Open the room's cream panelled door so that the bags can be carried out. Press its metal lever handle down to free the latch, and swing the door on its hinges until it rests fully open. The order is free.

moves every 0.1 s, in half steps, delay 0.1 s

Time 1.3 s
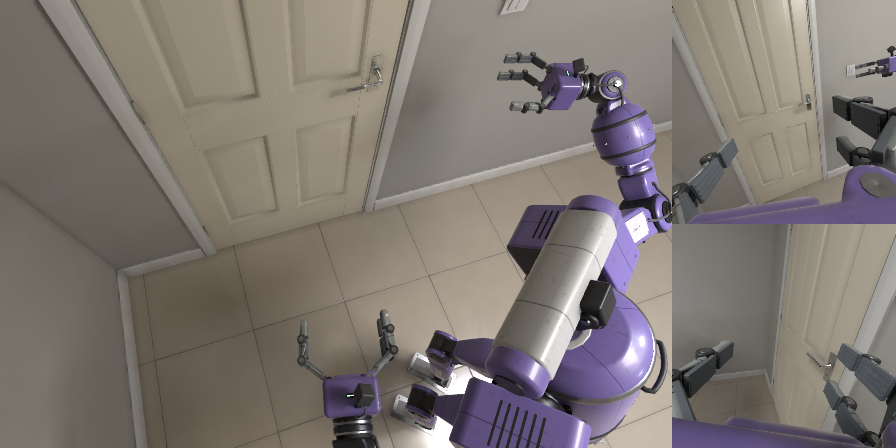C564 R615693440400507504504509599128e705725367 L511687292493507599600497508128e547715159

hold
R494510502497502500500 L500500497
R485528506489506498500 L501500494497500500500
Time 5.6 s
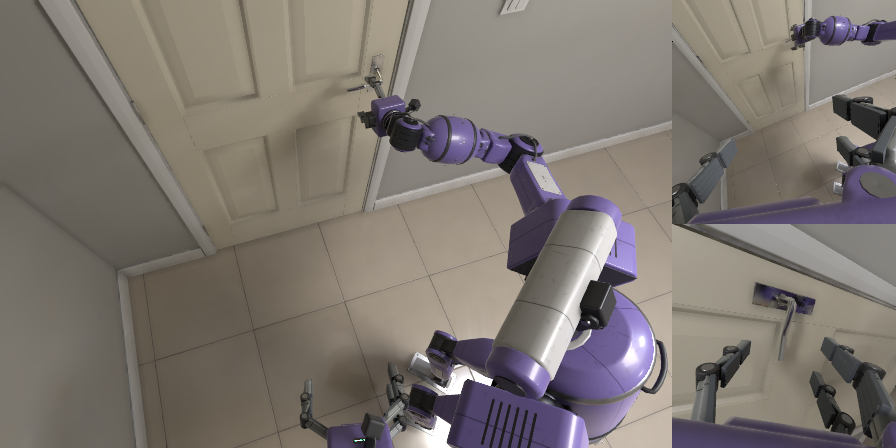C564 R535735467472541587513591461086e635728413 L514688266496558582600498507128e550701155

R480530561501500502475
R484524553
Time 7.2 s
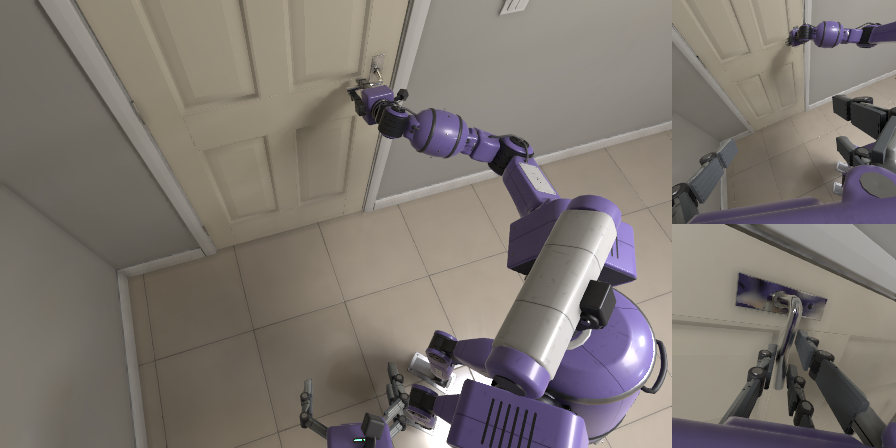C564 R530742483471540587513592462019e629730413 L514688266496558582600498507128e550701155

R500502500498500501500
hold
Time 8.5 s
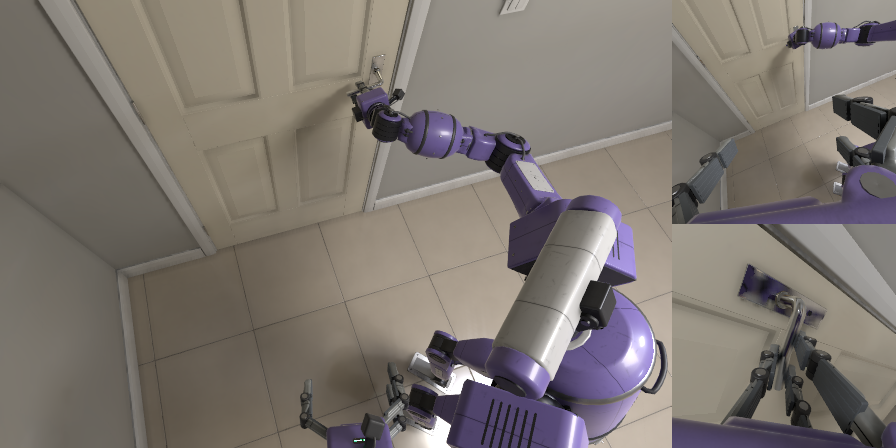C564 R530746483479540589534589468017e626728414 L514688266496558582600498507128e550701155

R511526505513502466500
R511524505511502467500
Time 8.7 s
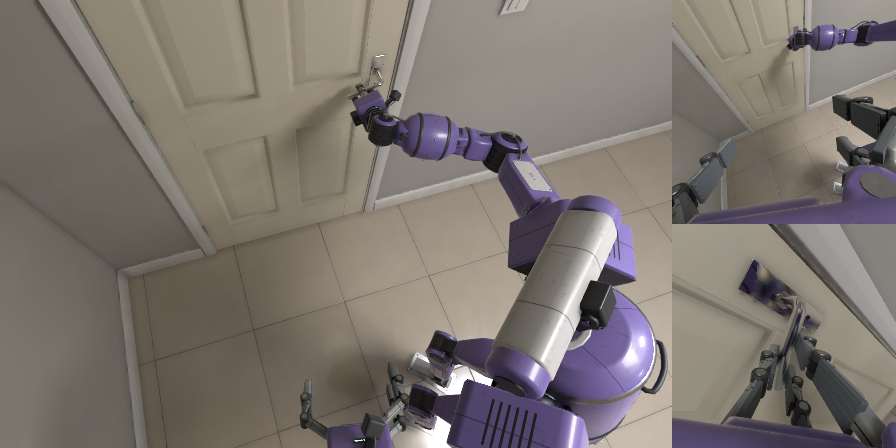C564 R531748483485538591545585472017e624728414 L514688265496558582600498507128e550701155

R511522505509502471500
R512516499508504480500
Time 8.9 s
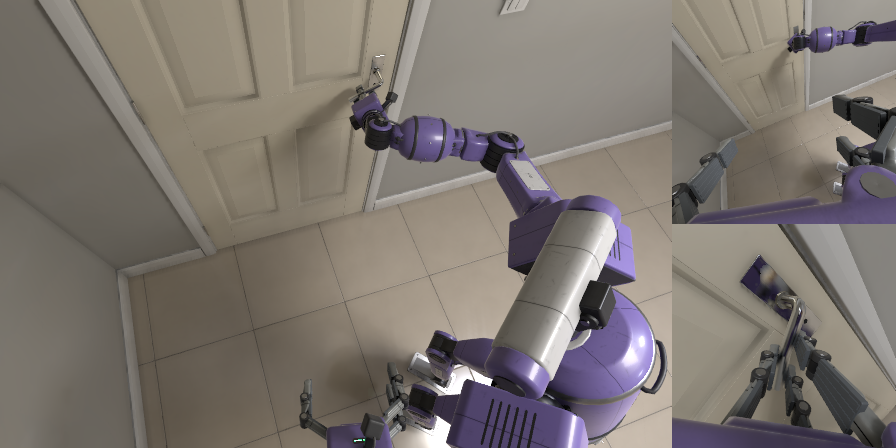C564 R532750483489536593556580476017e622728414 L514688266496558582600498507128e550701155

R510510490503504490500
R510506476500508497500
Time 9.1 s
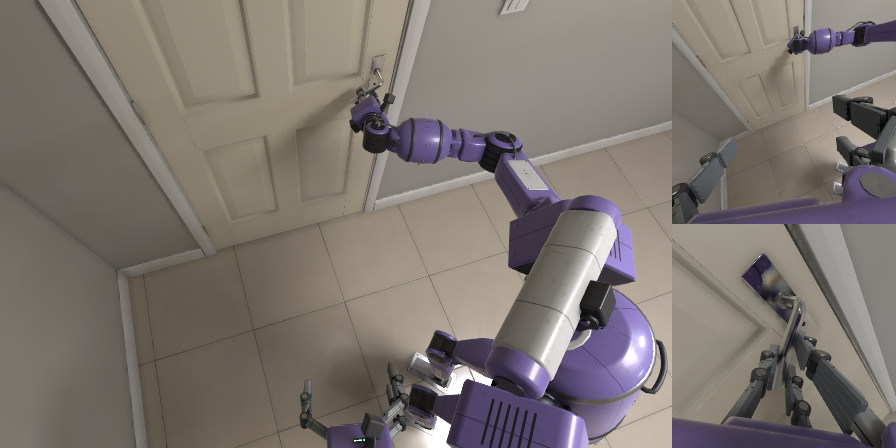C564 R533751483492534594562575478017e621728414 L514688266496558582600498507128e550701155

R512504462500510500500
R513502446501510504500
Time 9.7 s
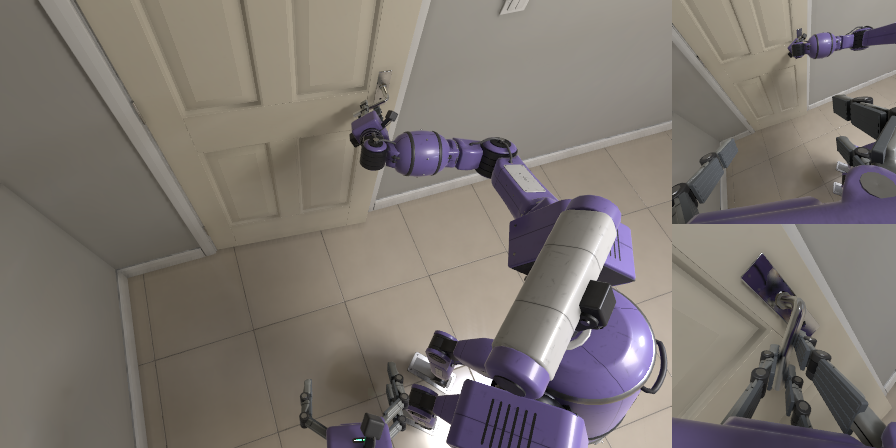C564 R535750467500535594554578470017e619732412 L514688266496558582600498507128e550701155

R501488440495512534500
R499486441496510535500
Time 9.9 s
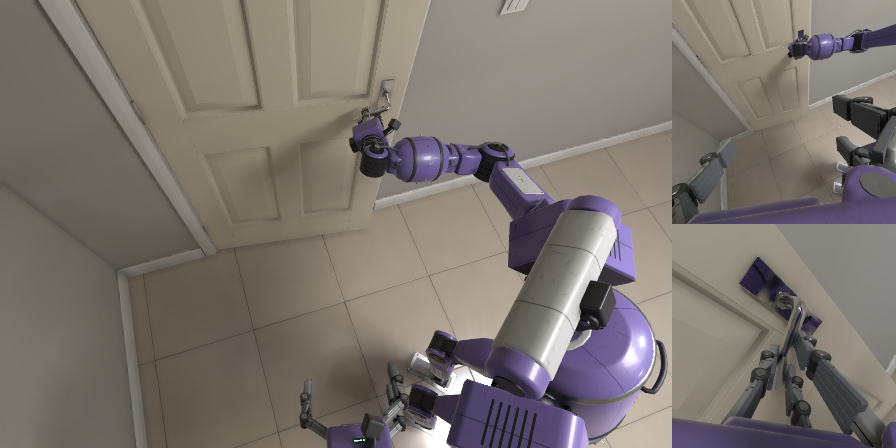C564 R535749459501538593544583466017e618735410 L514688266496558582600498507128e550701155

R498486440496510535500
R499488434497512534500
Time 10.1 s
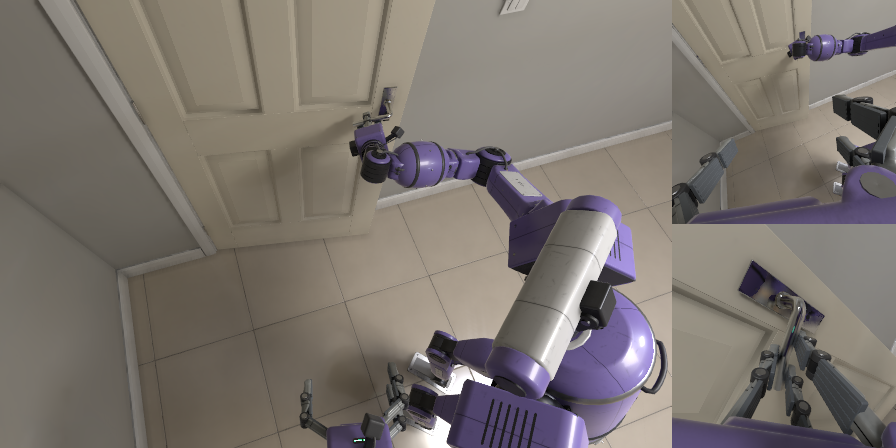C564 R535746452500539592531587463017e617738409 L514688266496558582600498507128e550701155

R497490428498512531500
R495492432499510523500
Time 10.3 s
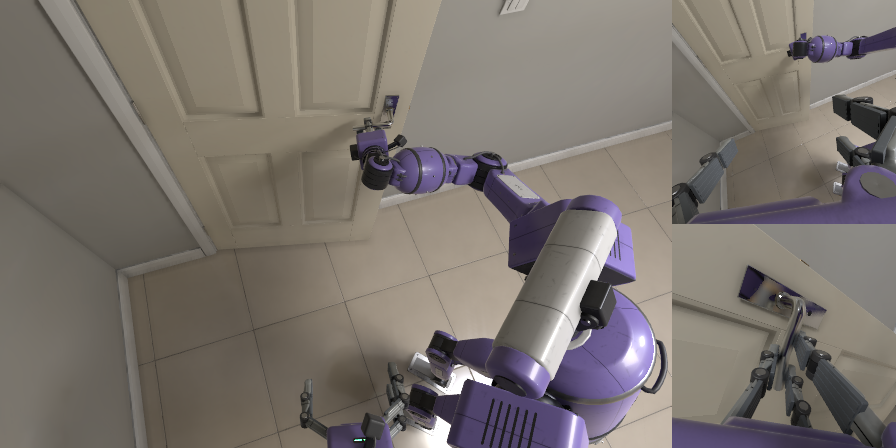C564 R535744445499540591519590461017e615742406 L514688266496558582600498507128e550701155

R497498441500508517500
R496500454501506512500
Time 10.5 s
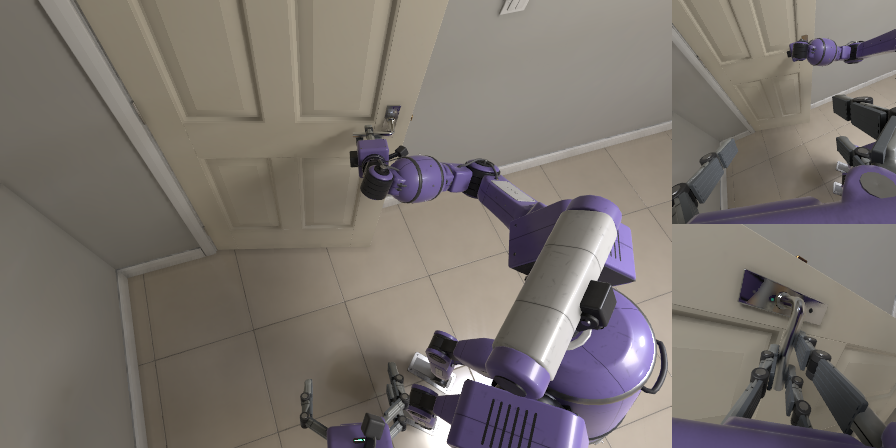C564 R535743437500541591510591459017e610748402 L514688266496558582600498507128e550701155

R497504465500506507500
R498504480
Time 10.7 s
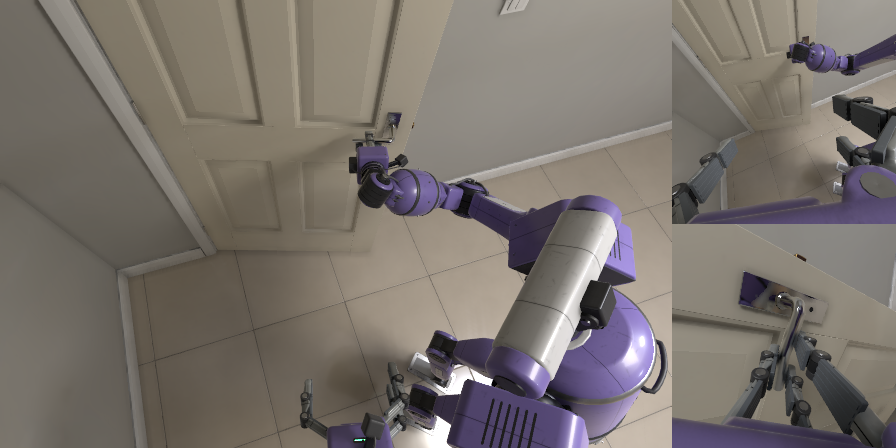C564 R534742431502541591506591459017e605758391 L514688266496558582600498507128e550701155

R500504493499500506500
R501504502499500506517 L500500503
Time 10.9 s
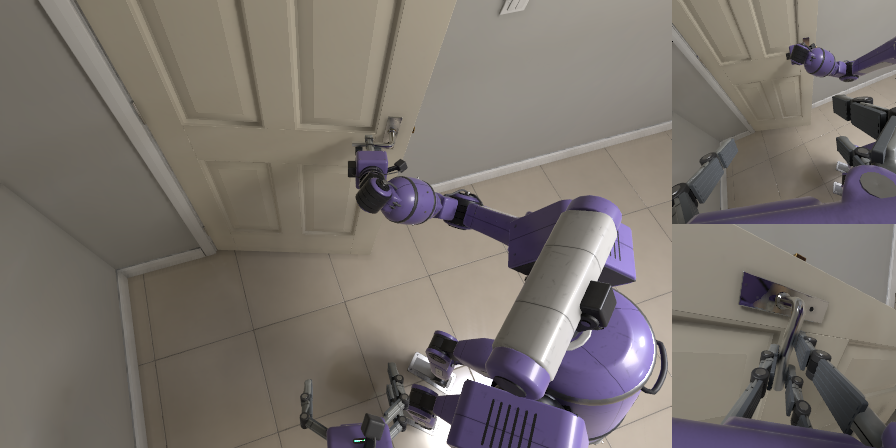C564 R534742429503541591504591459017e602762386 L514688265496558582600498507128e550701155

hold
hold
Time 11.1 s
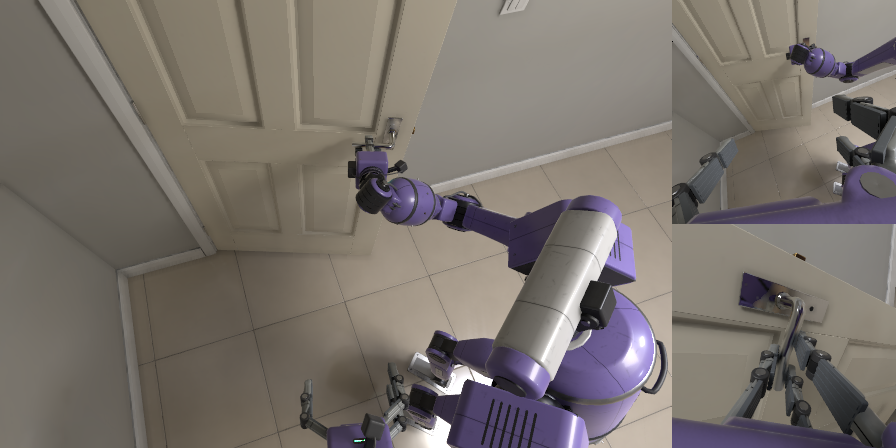C564 R534742428503541591503591459017e602762385 L514688266496558582600498507128e550701155

hold
R500500500
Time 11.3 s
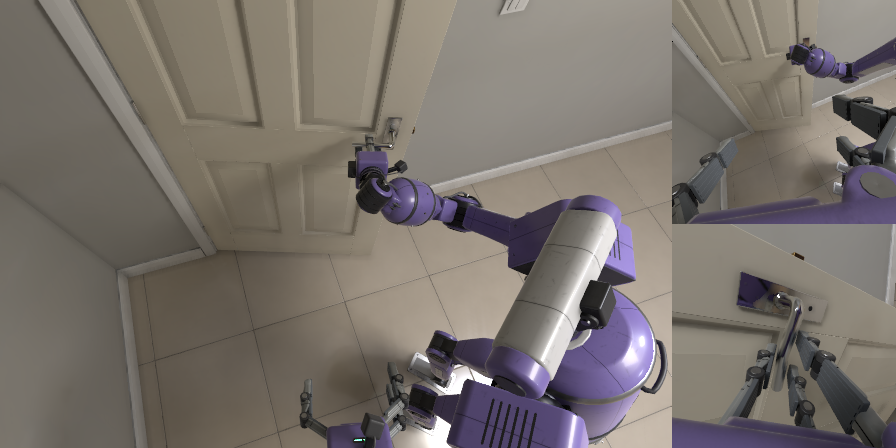C564 R534743429503541591503591459032e602763385 L514688266496558582600498507128e550701155

hold
hold
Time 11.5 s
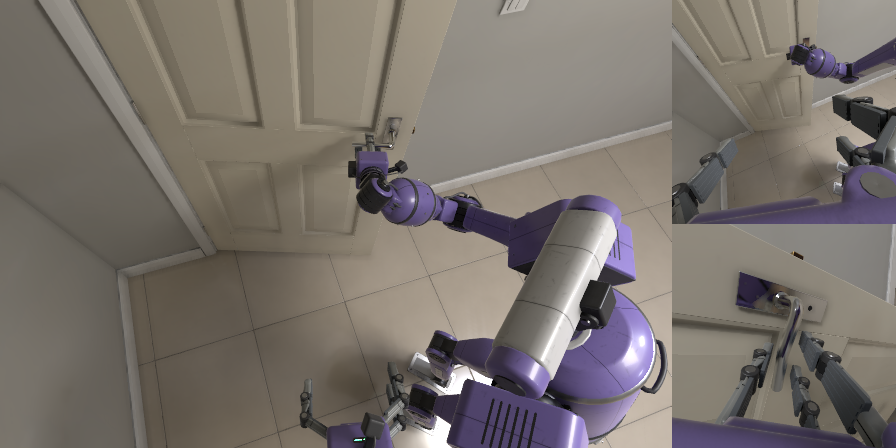C564 R534743429502541591502591459034e602763385 L514688266496557582600498507128e550701155

hold
R500498493498492504522e506518478
R502494486495484506500e513526471
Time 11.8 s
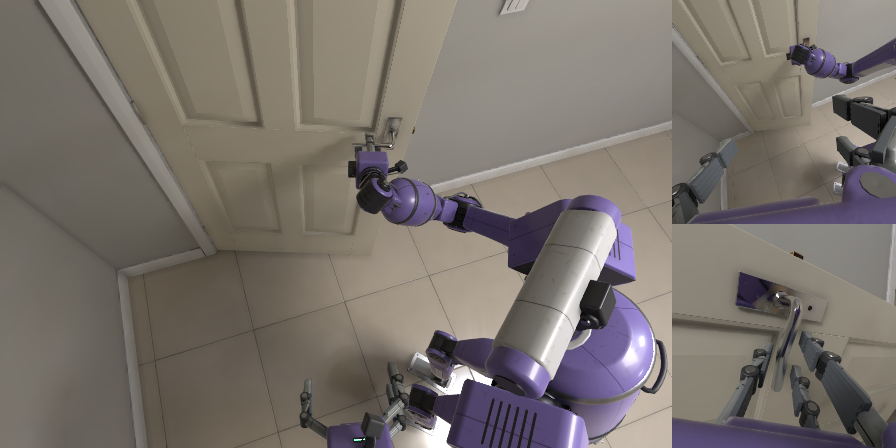C564 R534743429502541591502591459034e603763385 L514688266496558582600498507128e550701155

R507492483494480509500
R512492482493476510500
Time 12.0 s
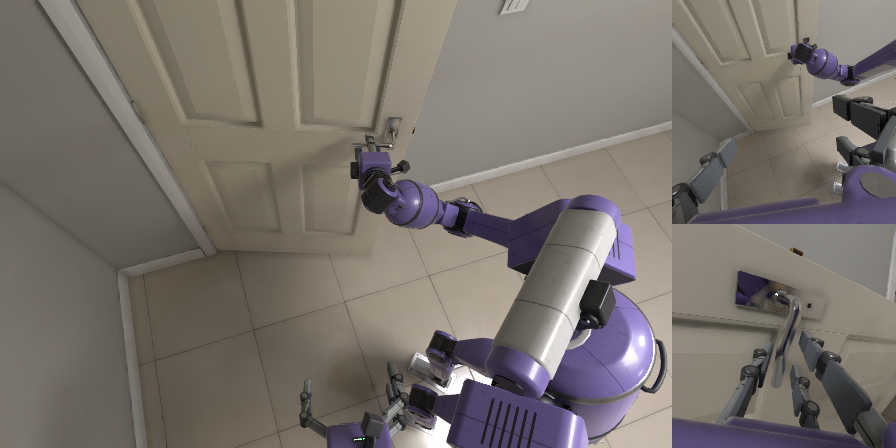C564 R534742427496543590502590457035e604766381 L514688266496558582600498507128e550701155

R517492483490472510500
R523490484487468509500
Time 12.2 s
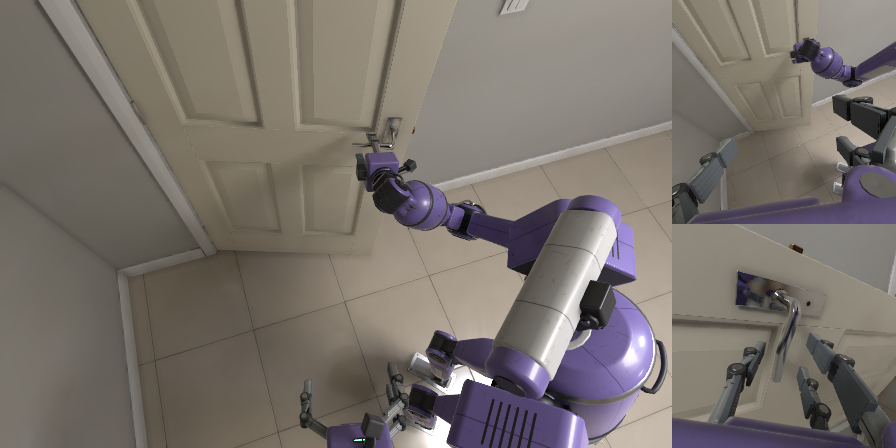C564 R535741425486545588503589455056e608767380 L514688266496557582600498507128e550701155

R528490484486466508500
R535490487486468505500
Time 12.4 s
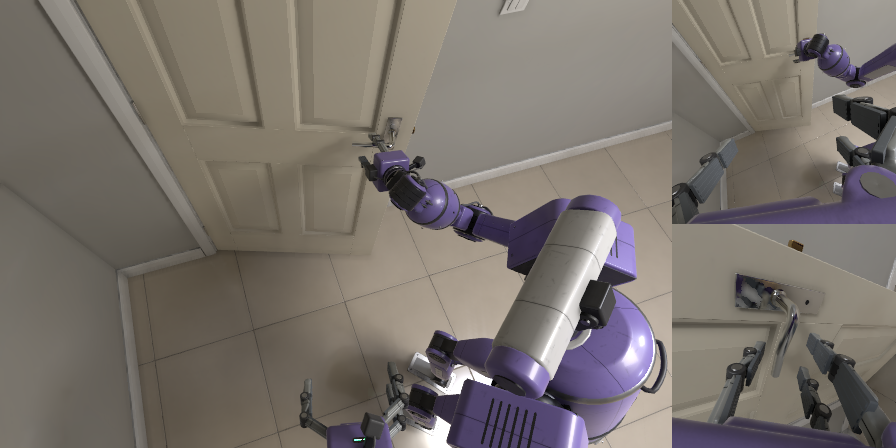C564 R538740423474549583505587451056e614769380 L514688266496557582600498507128e550701155

R541492492488468504500
R544492496487468502500
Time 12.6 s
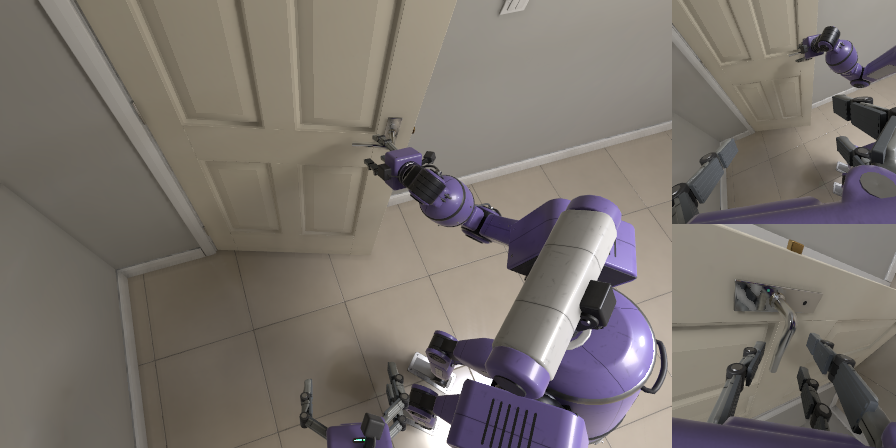C564 R542739422462553576510584447056e621769380 L514688266496557582600498507128e550701155

R536494499491476501500e562488514
R527494503496486501500e568470532 Le503494498
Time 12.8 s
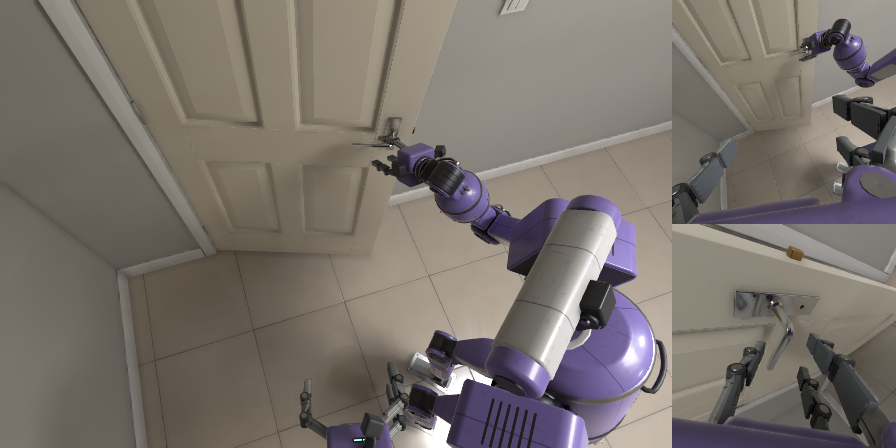C564 R547738421453556568516582444056e628770380 L514688266496557582600498507128e550701155

R521492509497490500500e605426570
R521496505496490498500e635372598
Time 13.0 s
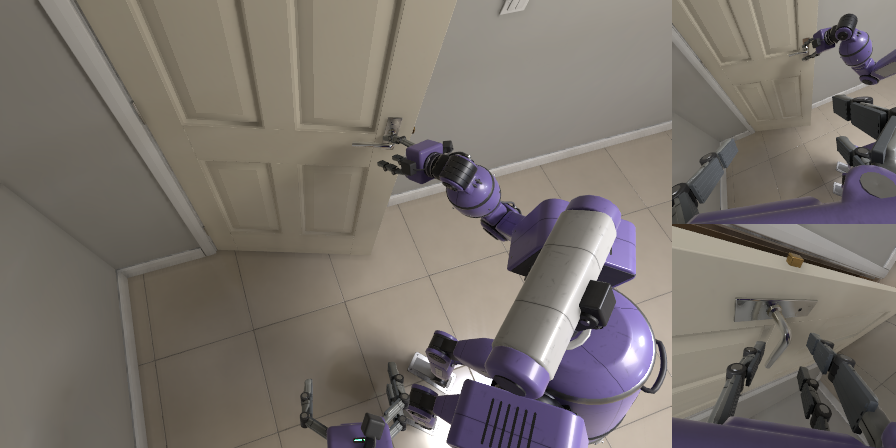C564 R550737421448557564519581444056e636767383 L514688266496557582600498507128e551701155

R522502499496488498500e623368579
R522500499494488499489e596396541
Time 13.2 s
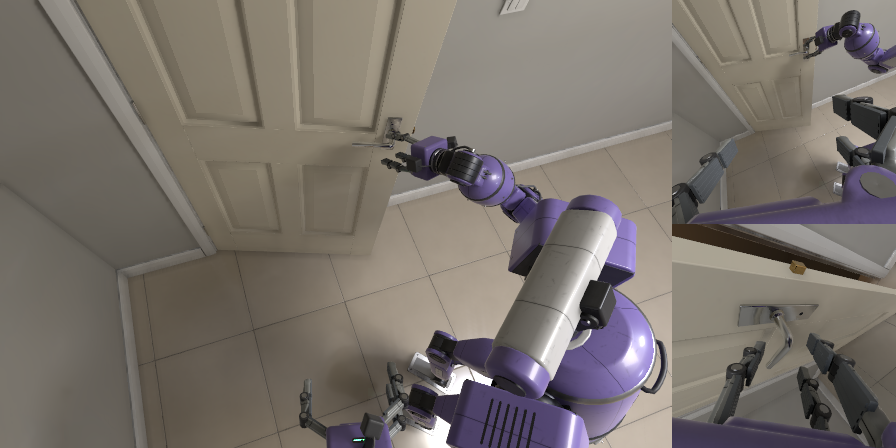C564 R552737422447557562521580444056e650753394 L514688266496557582600498507128e551701155

R536494506492480496500e594432501
R561490515491470494467
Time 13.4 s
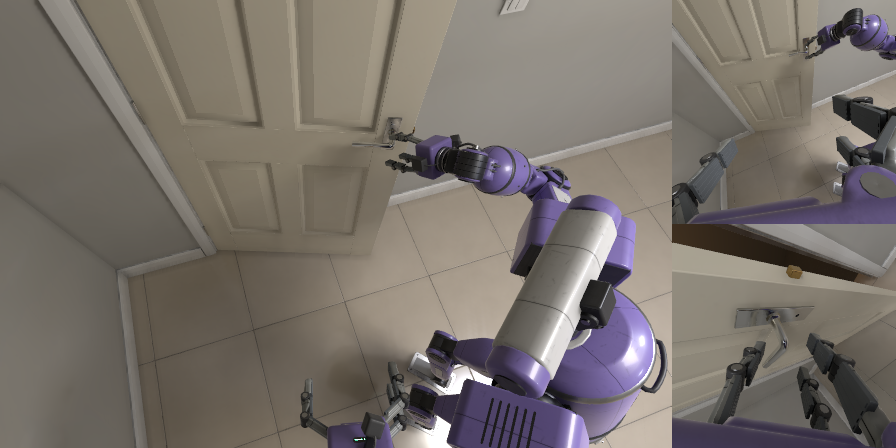C564 R554737422444559558524579444056e661742399 L514688266496557582600498507128e551701155

R578486530494466495500
R584480541496464495460
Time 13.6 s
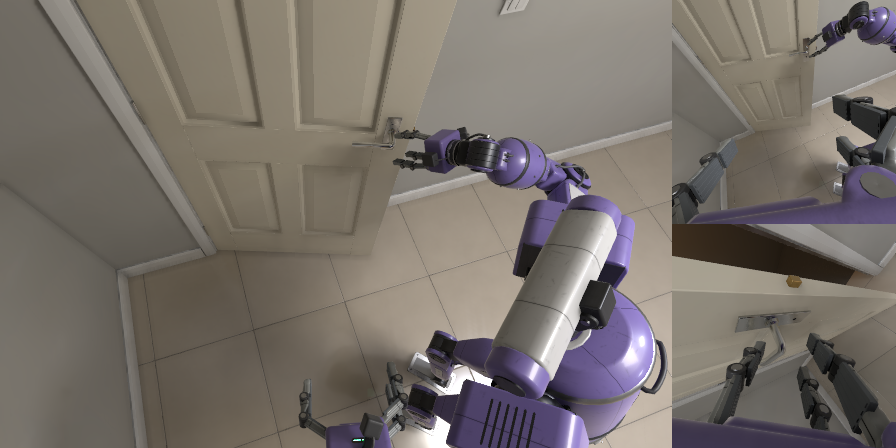C564 R560736423440562550533576444056e672737395 L513688266496557582600498507128e551701155

R579476554500464493460e563476462
R571472564503466493465
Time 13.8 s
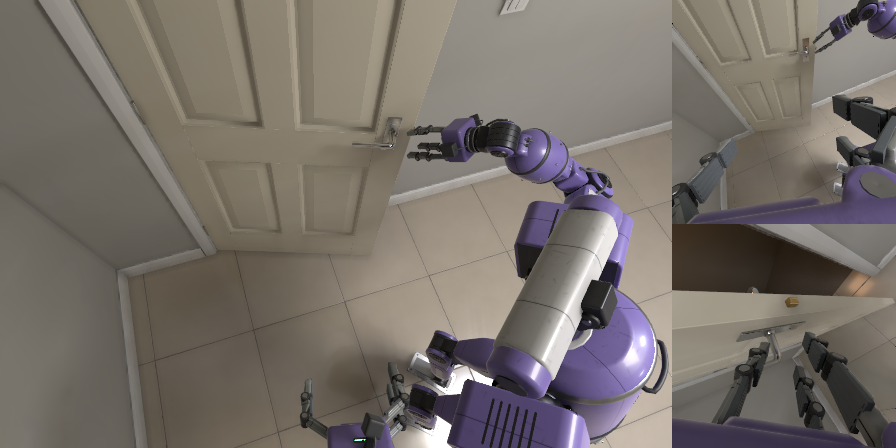C564 R570733428435564540542575448035e683734389 L514688266496557582600498507128e551701155

R559470575505468496500
R548466584508470497500
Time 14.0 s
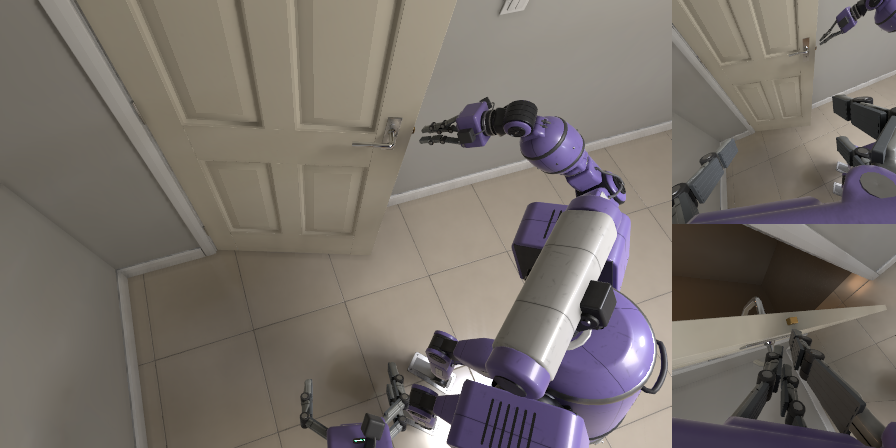C564 R578730435432566531550574455000e688731387 L514688266496557582600498507128e551701155

R530466589510470497500
R507462591513470501500
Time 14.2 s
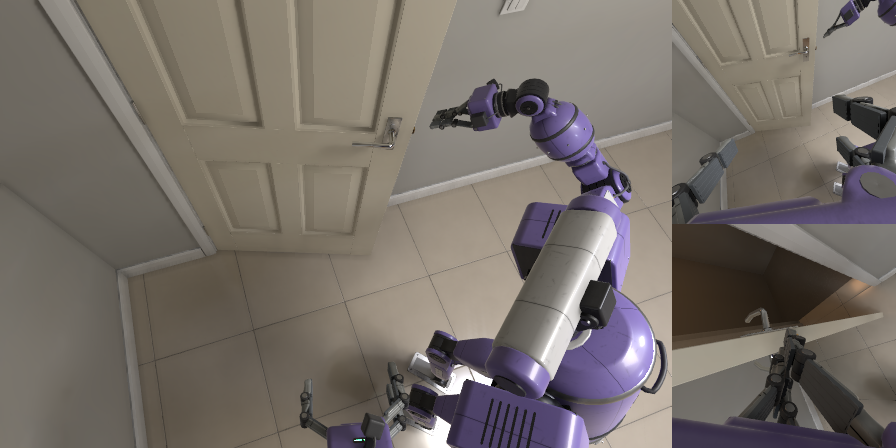C564 R584726444429566525556574463000e688728388 L514688266496557582600498507128e551701155

R479462587514472505500
R455460577513472508500
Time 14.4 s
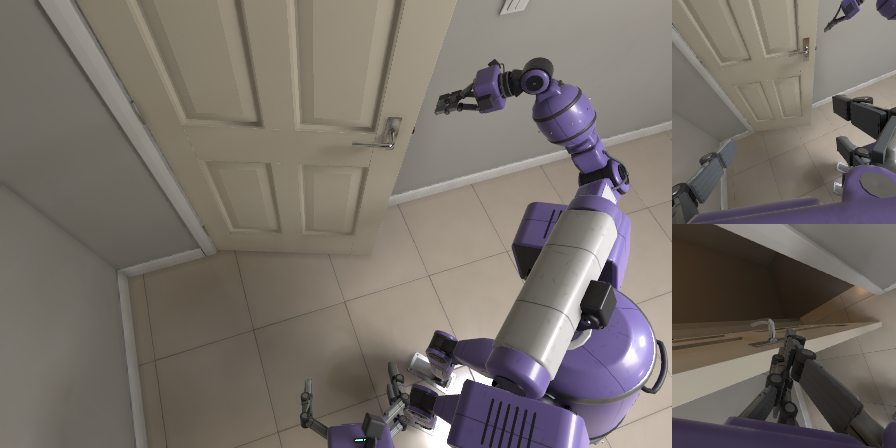C564 R585722454426564518559576473000e684724394 L514688266496557582600498507128e551701155

R431462558514472509500
R411466534515474514500
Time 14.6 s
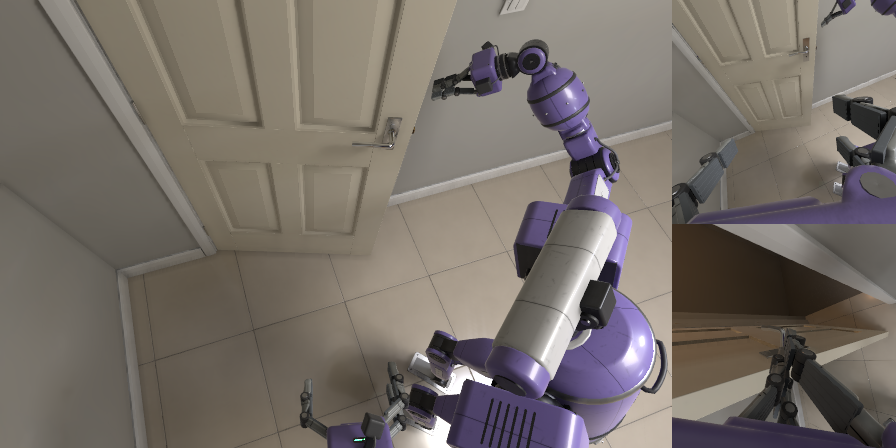C564 R580718463422561512559579483000e677721400 L514688266495557582600498507128e551701155

R411472510512478516500
R421480490507480517500
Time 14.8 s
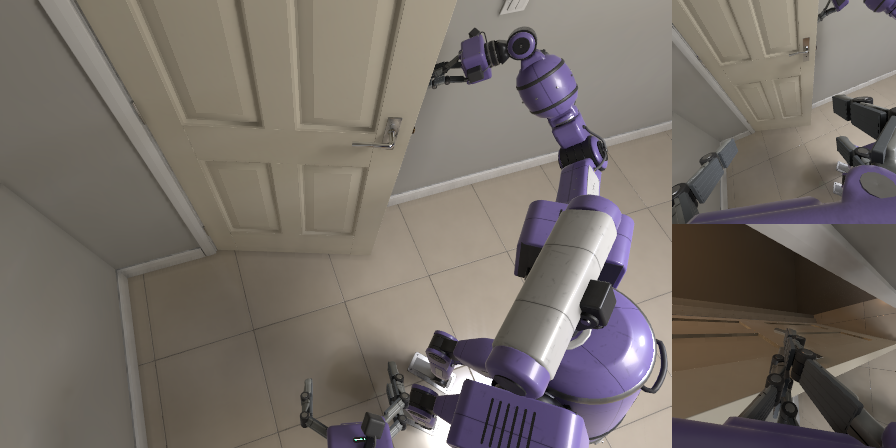C564 R571714467418557507556582494000e669718406 L514688266495558582600498507128e551701155

R443488482506482515500
R464496481504486512500
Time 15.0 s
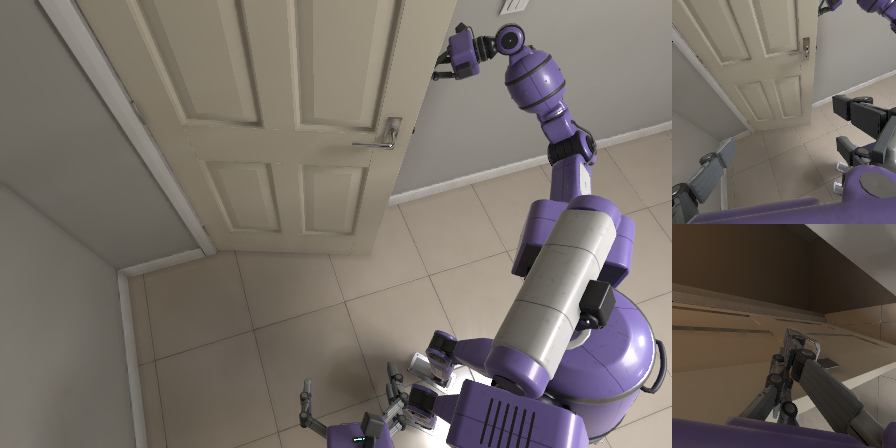C564 R562711467414551501551586500000e663719409 L514688266495558582600498507128e551701155

R482500486500492507500
hold
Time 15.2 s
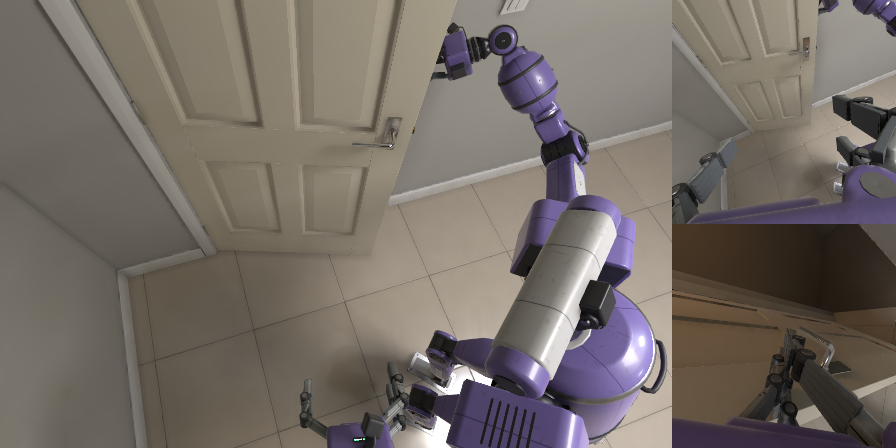C564 R558710465412547497547588504000e660720410 L514688266495558582600498507128e551701155

hold
R500502500
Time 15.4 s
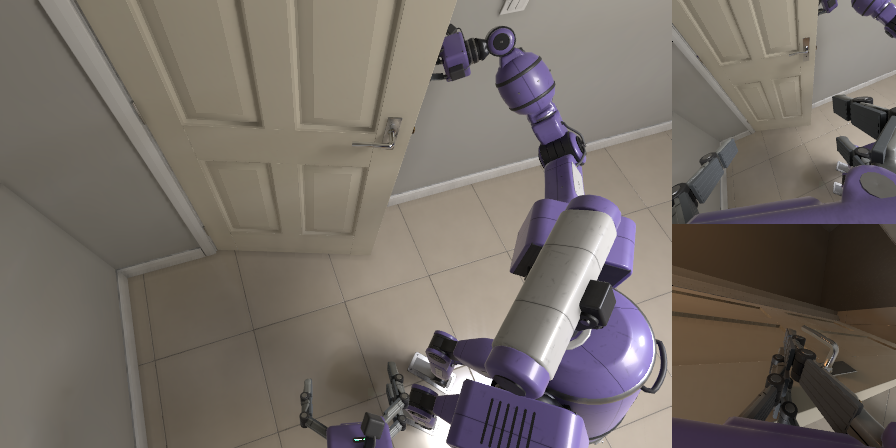C564 R557710464411546495546589505000e660721410 L514688266495558582600498507128e551701155

hold
hold
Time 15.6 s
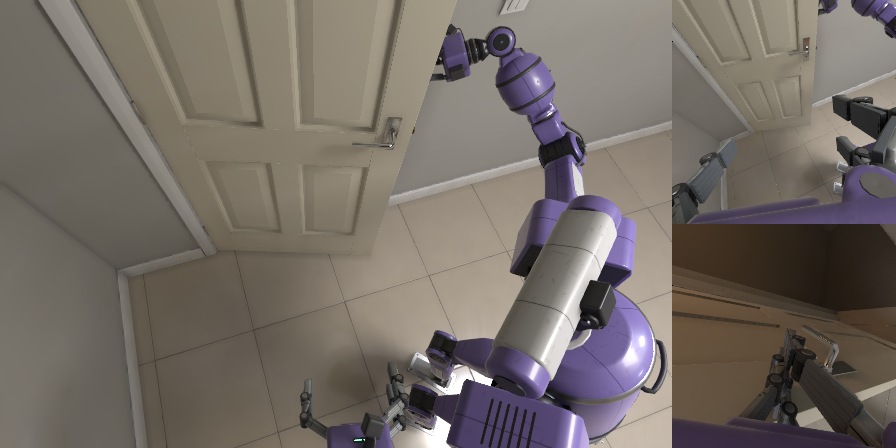C564 R557711464411546496546589505000e660721410 L514688266496558582600498507128e551701155

hold
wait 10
R500500490
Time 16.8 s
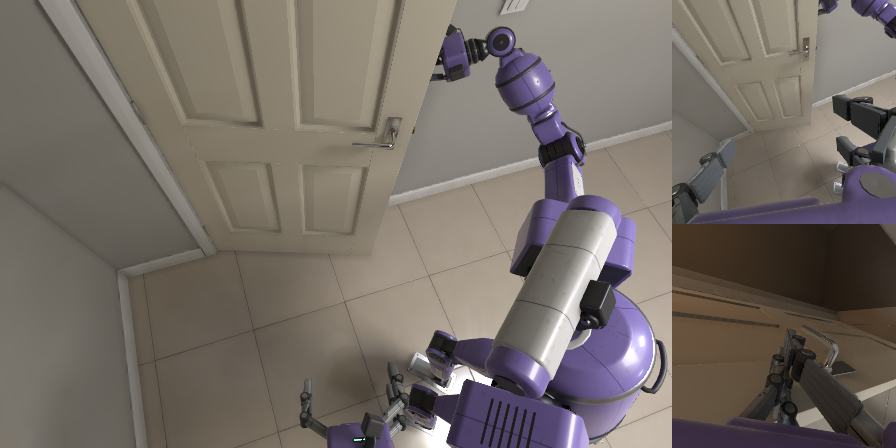C564 R557711464411546496546589505000e660721410 L514688266496558582600498507128e551701155

R500500480
R501500470502496499500
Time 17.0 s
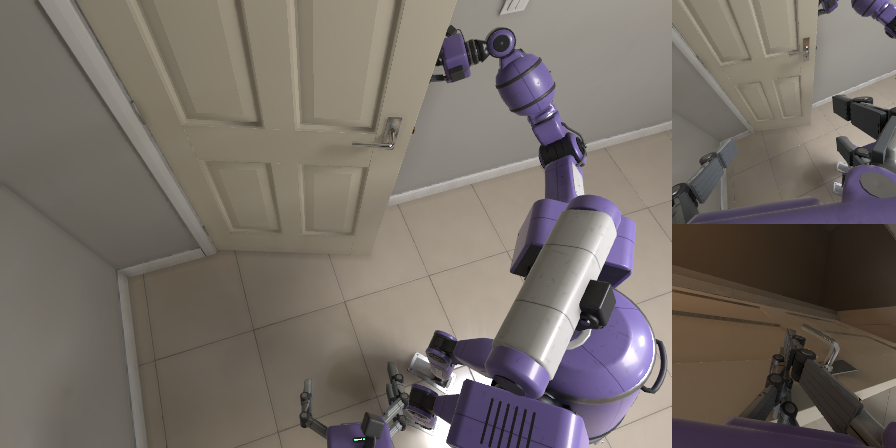C564 R557711462411546496546589505000e660722409 L514688266496558582600498507128e551701155

R500500458503492498500
R498500442503488498500
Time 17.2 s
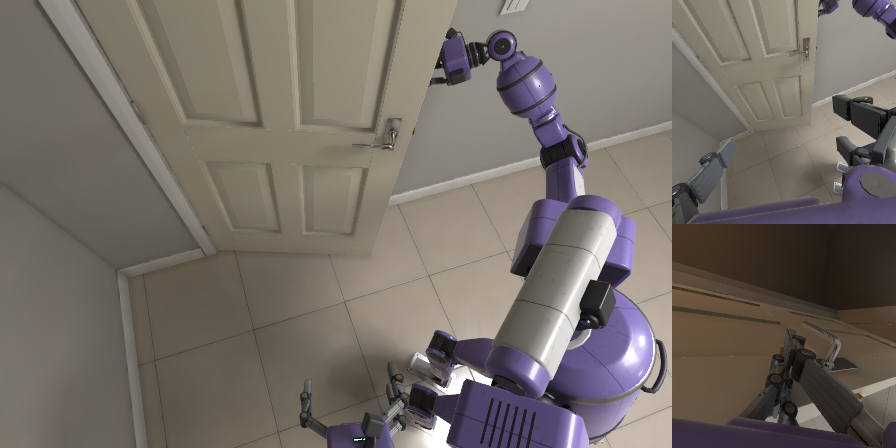C564 R557711459412547495546588506000e661722409 L514688266496558582600498507128e551701155

R497500431506484498500
R493500421506482498500
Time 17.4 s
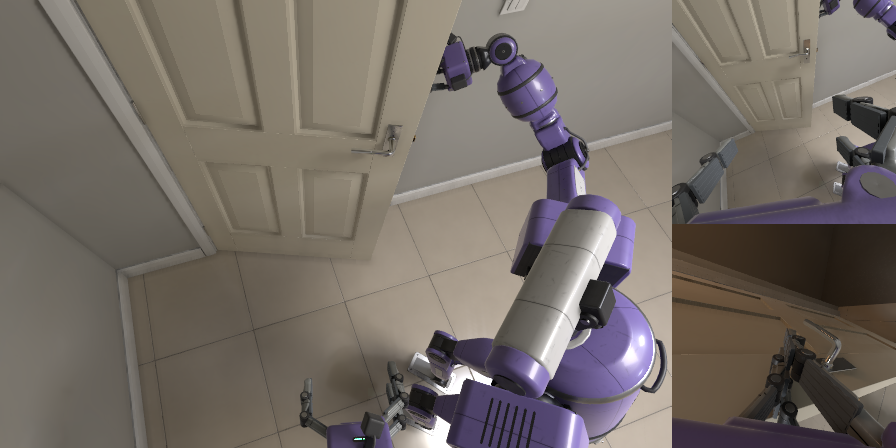C564 R557711453412547491547588510000e663724408 L514688266496558582600498507128e551701155

R491500413506480498500e513506491
R487500403506478498500e513502493
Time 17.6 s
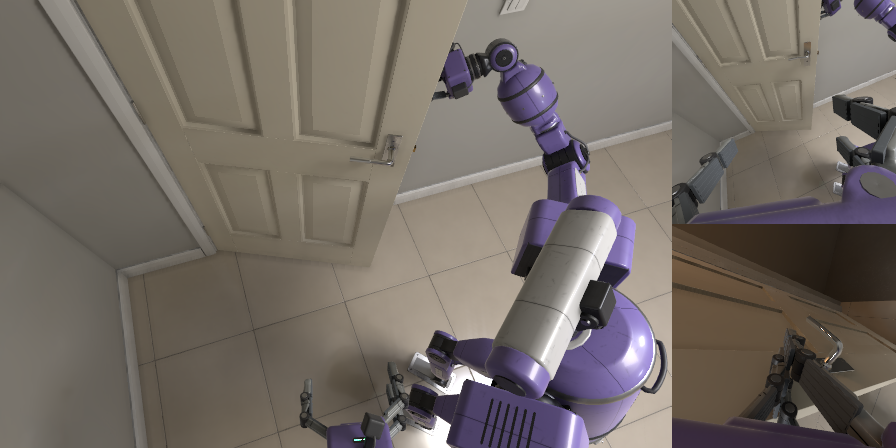C564 R556711444413548487546587515000e664725406 L514688266496558582600498507128e551701155

R482500397508478497500
R480500394508480497500
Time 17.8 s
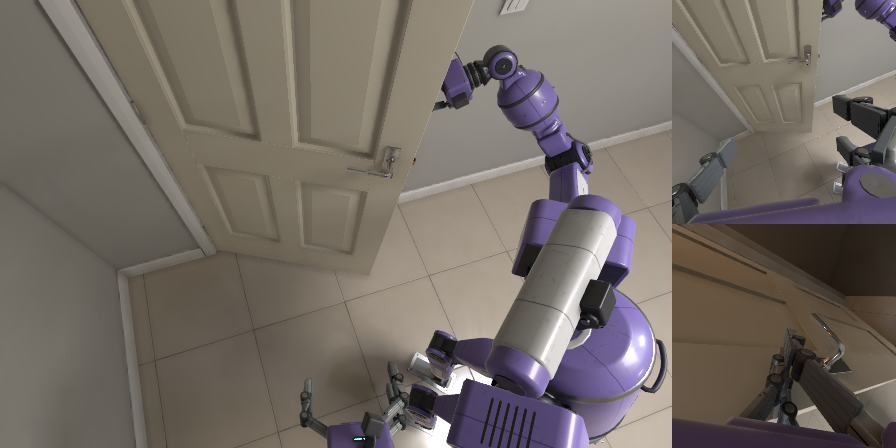C564 R554711433415550481546586521000e666725405 L514688266496558582600498507128e551701155

R477498396507480500500
R473500398507480500500
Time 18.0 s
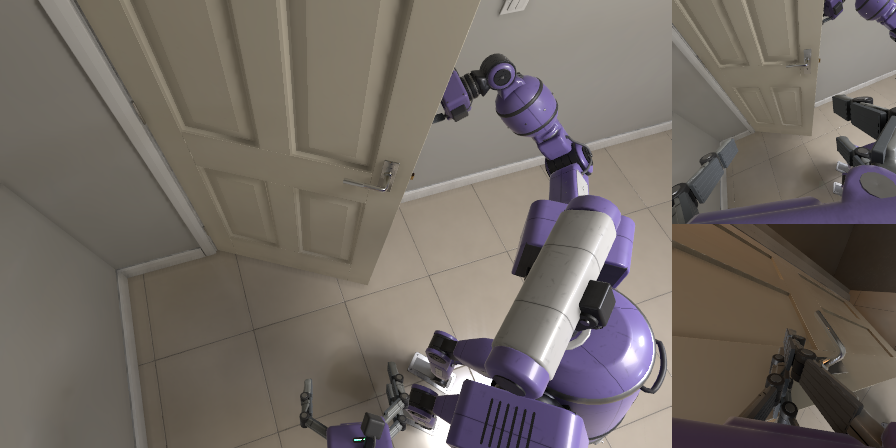C564 R552711421417551477545585527000e666726405 L514688266496558582600498507128e551701155

R472498399507482500500
R469498399507484500500e487484512
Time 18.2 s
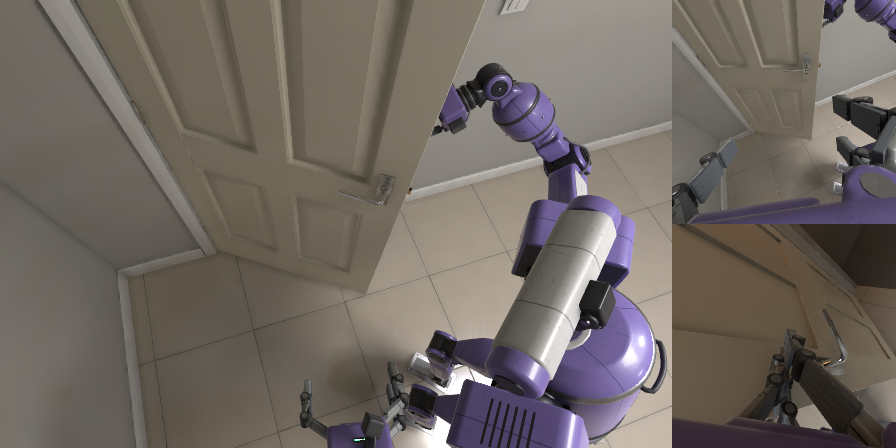C564 R549711409419552472543584533000e665726405 L514688266496558582600498507128e551701155

R465500400507484500500e485476516
R460500400507484500500
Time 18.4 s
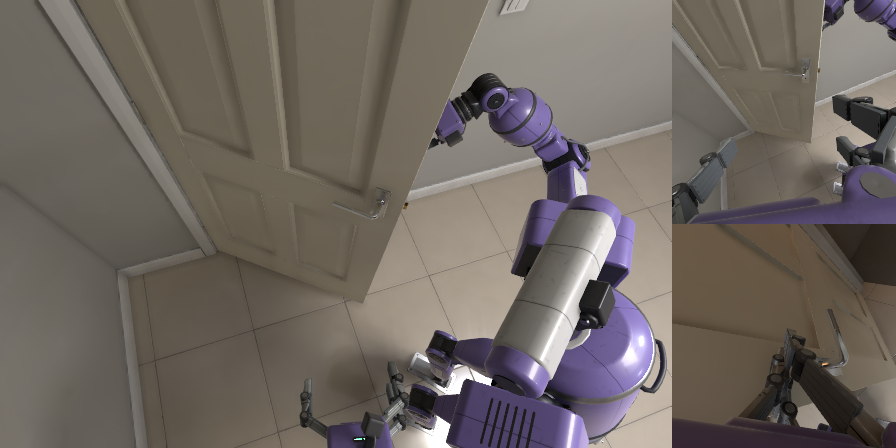C564 R545711398421553469541583538000e664725407 L514688266496558582600498507128e551701155

R457500403506486501500
R455498404506486501500
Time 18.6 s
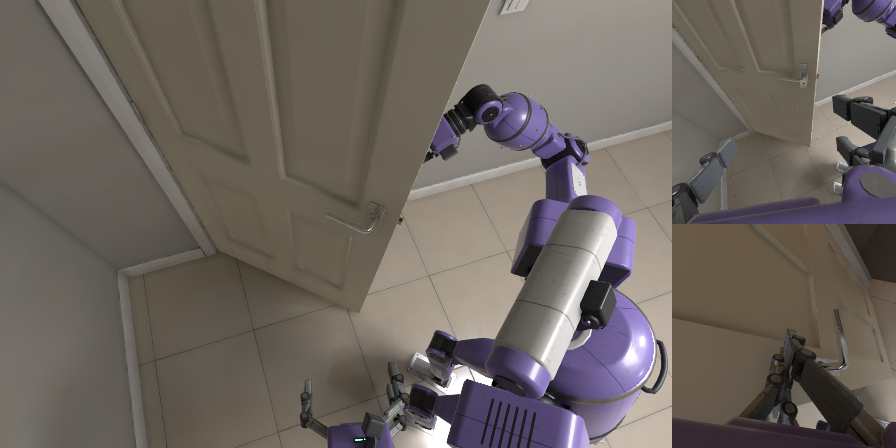C564 R541711387423554467539581543000e661722409 L514688266496558582600498507128e551701155

R452498406507488503500
R448498407507488503500
